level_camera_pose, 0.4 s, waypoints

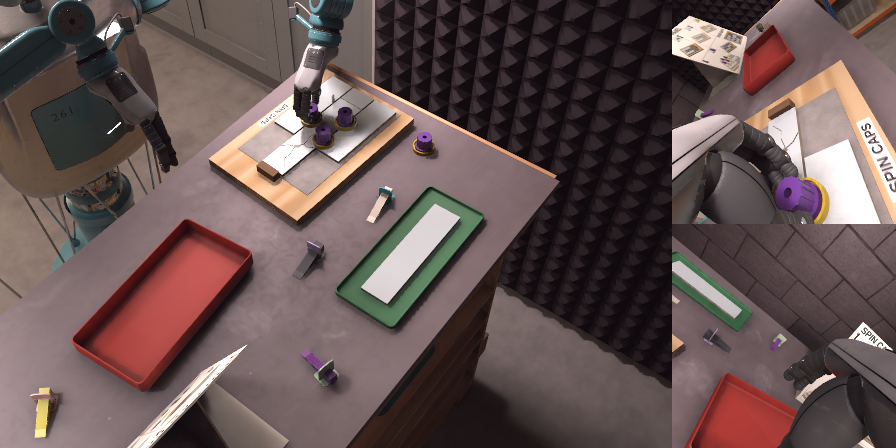R -339 880 866, 0 100 0, 69 0 -73, 96, tips 15 -12 123, 21 106 124, 4 106 125. L -88 1066 1140, 0 100 1, 34 -1 94, 32, tips 15 -23 124, 24 -70 125, 7 -70 126. Base. Camera 1130, -3 79 62, 100 3 0
R415720467500600500569500427096t500500500i500500500m500500500 L478766535500600501534499594032t500500500i500500500m500500500 B500500500

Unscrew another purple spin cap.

R415720466 L478766535501600500594499535031t499500500
